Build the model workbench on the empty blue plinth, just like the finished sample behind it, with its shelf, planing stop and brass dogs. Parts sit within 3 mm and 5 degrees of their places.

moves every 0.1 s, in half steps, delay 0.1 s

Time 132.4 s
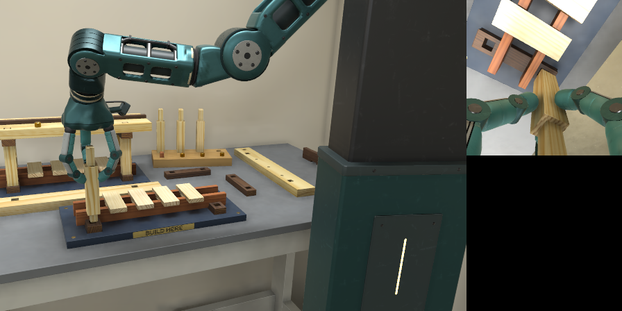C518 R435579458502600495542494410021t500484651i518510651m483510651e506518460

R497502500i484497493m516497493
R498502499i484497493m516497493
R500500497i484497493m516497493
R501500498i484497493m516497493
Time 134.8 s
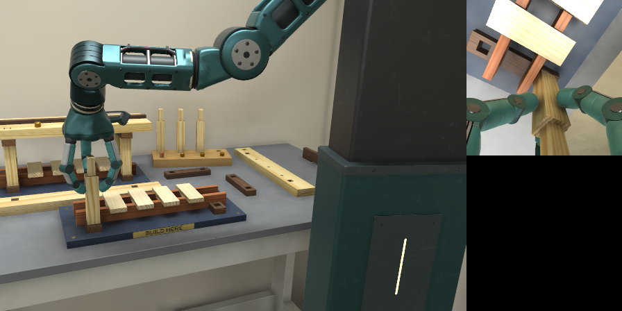C518 R435584458503600495542494410025t500483651i520512652m480511652e505518460

hold
Rt500495500i501501500
Rt500495501
Rt500495501
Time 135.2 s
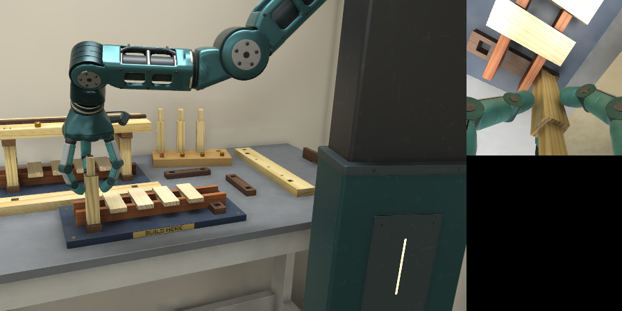C518 R435584458503600495542494410032t500478651i522513652m478513652e505518460

Rt500497501
Rt500498501m500500501
hold
hold
R500482500
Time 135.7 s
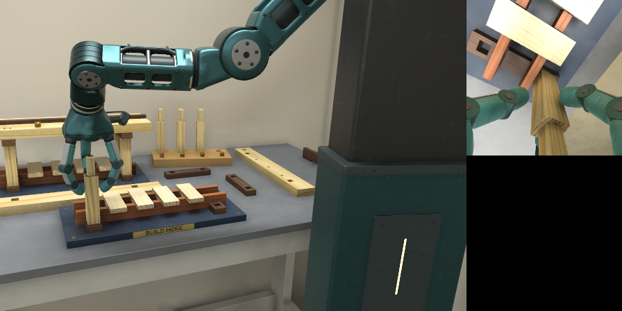C518 R435584458502600495542494410035t500474652i522513652m477513653e505518460

R500460500
R500434500
R502416501
R504414505
